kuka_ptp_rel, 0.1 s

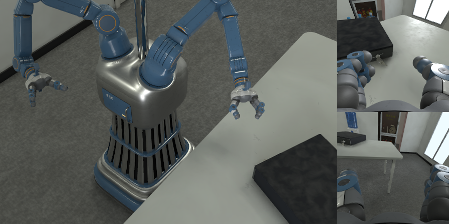R joints 30 40 9 116 68 68 -73, 445 -103 220, 22 97 -7, 97 -21 9, 115, tips 0 -72 116, 15 70 117, -15 70 117. L joints 9 -70 -92 136 78 12 -74, -1 572 194, 64 69 -34, 75 -66 9, 66, tips 0 45 116, 15 -43 118, -15 -43 118. Torso joints 135. Camera 1147 1131 1561, -51 -44 -74, -64 77 -1

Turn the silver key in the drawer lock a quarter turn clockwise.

R: PTP_REL {A1 -0.02, A2 -0.13, A3 0.02, A4 0.05, A5 0.02, A6 0.01, A7 0.08}
L: PTP_REL {A1 -1.06, A2 5.79, A3 -2.74, A4 0.80, A5 11.15, A6 5.55, A7 -7.19}
L: GRIP(45.1)
L: SET_thumb({thumb_x 0.0, thumb_y -3.6, thumb_z 0.0})
L: SET_index({index_x 0.0, index_y 3.2, index_z 0.0})
L: SET_middle({middle_x 0.0, middle_y 3.2, middle_z 0.0})
